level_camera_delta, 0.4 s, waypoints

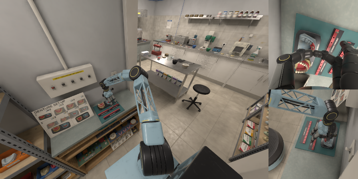R -321 845 796, 1 100 0, 78 0 -63, 0, tips 0 -12 157, 30 95 176, 0 8 159, -30 97 176. Camera 914, 0 64 77, 100 0 0

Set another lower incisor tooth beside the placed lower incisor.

R500509500t500507496i500500500m500490494r500500500
